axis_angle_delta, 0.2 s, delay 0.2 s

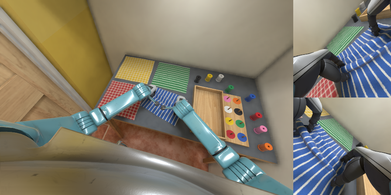R 469 -70 797, 1 0 -100, 99 -14 1, 69, tips 15 7 127, 20 88 128, 4 95 126. L 502 100 797, 2 0 -100, -99 14 -2, 35, tips 16 -33 125, 21 -75 129, 4 -90 126. Base. Camera 106 19 1438, 51 15 -85, 27 -96 0

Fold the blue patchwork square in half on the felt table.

right position: 0.1 -0.1 -0.2; rotation: -0.71 -0.65 -0.27 0.2; gripper: 6.0; thumb: 0.0 0.6 -0.1; index: 0.0 -0.1 -0.1; middle: 0.0 -0.3 0.0
left position: 0.0 0.0 -0.1; rotation: 0.46 0.87 0.16 0.1; gripper: 0.4; thumb: 0.0 -0.8 -0.4; index: 0.0 1.5 -0.6; middle: 0.0 2.5 -0.2
base: 0.0 0.0 0.0
